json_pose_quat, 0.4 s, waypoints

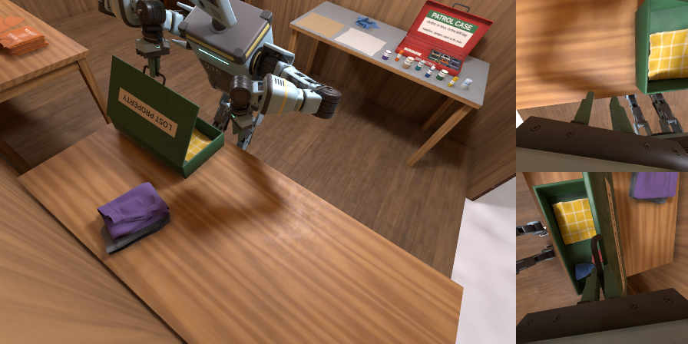R 440 -58 351, 22 0 -98, 98 0 22, 9. L 400 323 239, 0 0 -100, -38 -93 0, 30. Base. Camera 959 708 941, -53 -25 -81, -56 82 11
{"right": {"position": [0.440, -0.058, 0.351], "rotation": [0.078, 0.703, 0.703, 0.078], "gripper": 0.009}, "left": {"position": [0.400, 0.323, 0.239], "rotation": [0.000, -0.981, 0.192, 0.002], "gripper": 0.030}, "base": [0.000, 0.000, 0.000]}

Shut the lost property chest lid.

{"right": {"position": [0.418, -0.060, 0.338], "rotation": [0.077, 0.699, 0.708, 0.073], "gripper": 0.000}, "left": {"position": [0.401, 0.322, 0.239], "rotation": [0.001, -0.983, 0.185, 0.002]}}
